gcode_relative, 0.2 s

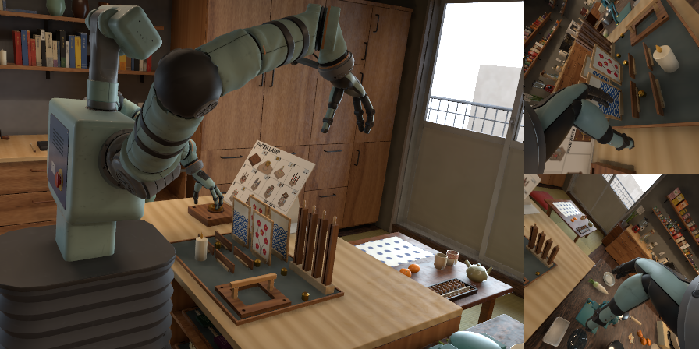R 379 -407 525, 0 0 -100, 100 0 0, 81, tips 13 -10 103, 18 89 104, 3 89 105. L 425 269 133, 10 7 -99, -57 82 0, 70, tips 12 2 104, 18 -80 105, 3 -81 106. Base. Camera -240 -1074 664, 53 81 -27, 85 -53 8

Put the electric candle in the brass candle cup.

T2 G91 G1 X-27.4 Y-45.3 Z6.3 A-1.1 B2.0 C-7.2 S70.4
